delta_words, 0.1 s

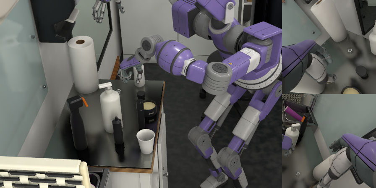R -178 887 1759, 0 100 0, -79 0 -61, 96, tips 15 -12 123, 21 106 124, 4 106 125, -13 107 122. L -104 1108 1600, 1 100 0, 94 -1 -34, 32, tips 15 -23 124, 23 -70 125, 6 -71 125, -10 -40 66. Camera 2092, -4 59 80, 100 6 0

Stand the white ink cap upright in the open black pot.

R right 0 L left 29 down 29 away 39 cw 8 open 1t500500500i500500500m500500500r500500500
